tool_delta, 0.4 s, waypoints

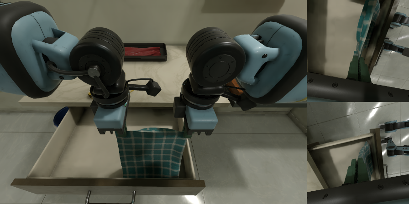R 90 301 191, 1 100 0, -1 0 -100, 4. L -83 303 194, -1 100 0, 0 0 -100, 3. Base. Head 0 45. Camera 1202, 0 71 71, 100 0 0

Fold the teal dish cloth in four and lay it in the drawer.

R500470517500500500501 L500470516500500500501 B500500500
